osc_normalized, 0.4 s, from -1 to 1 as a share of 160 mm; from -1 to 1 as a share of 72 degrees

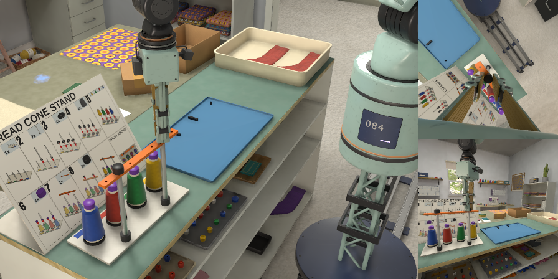R 707 -448 255, 0 0 -100, 72 69 0, 26. Base. Camera 1592 202 931, -73 -42 -54, -50 87 1

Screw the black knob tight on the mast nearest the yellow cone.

[0.001, 0.000, -0.002, 0.000, 0.000, -0.479, 0.81, 0.000, 0.000, 0.000]
